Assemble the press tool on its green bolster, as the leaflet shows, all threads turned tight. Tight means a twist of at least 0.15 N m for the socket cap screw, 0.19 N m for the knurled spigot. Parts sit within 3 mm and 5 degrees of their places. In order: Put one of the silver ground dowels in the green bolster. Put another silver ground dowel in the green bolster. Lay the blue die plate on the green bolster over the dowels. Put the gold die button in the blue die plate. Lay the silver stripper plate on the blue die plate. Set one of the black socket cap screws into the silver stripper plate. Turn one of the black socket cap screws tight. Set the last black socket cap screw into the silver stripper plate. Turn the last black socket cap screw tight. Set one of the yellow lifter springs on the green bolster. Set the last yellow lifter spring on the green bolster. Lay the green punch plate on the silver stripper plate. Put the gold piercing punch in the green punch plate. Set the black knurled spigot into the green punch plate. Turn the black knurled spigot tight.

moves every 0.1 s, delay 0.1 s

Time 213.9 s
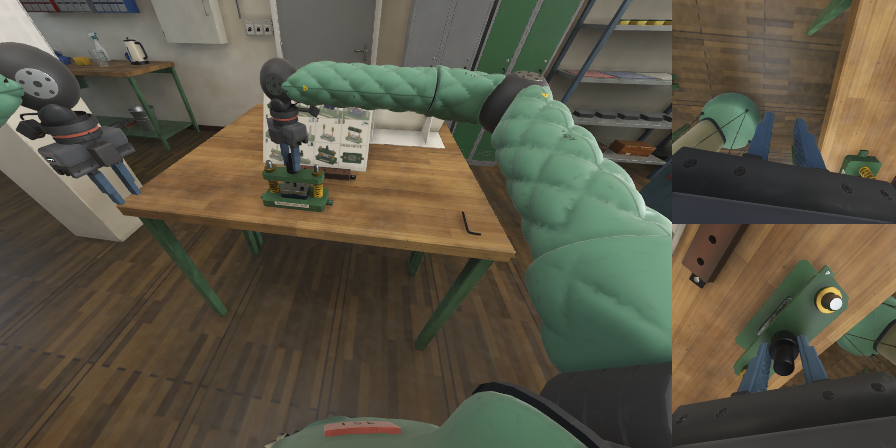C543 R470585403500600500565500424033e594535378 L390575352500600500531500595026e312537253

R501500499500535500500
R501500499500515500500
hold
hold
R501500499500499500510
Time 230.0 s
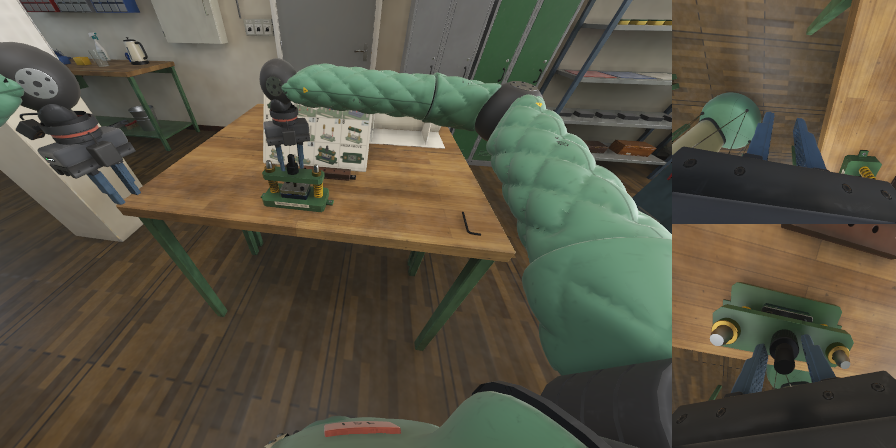C543 R470586402500600500593500538043e594539378 L390575352500600500531500595026e313537253

R501499499500444500500e495507502
R501498499500444500500
R501498499500444500500
R502499499500444500500
R501499499500444500500
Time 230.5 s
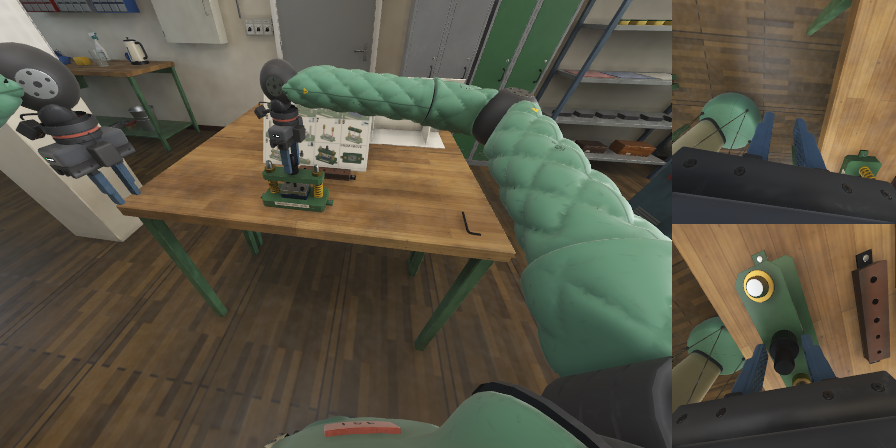C543 R470586402500600500519500598043e594542379 L390575352500600500531500595026e313537253

R501499499500445500500e494507502
R501498499500444500500
R501498499500445500500
R501499499500444500500
R501499500500445500500e494505502
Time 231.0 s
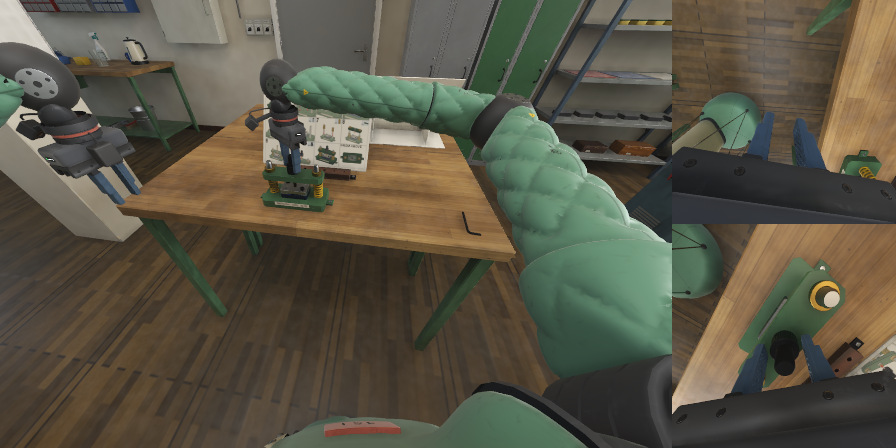C543 R470586402500600500429500570043e594545379 L390575352500600500531500595026e313537253

R502499500500444500500
R502498499500445500500
R502499498499445500500
R501498499500444500500
R501499500500447500500
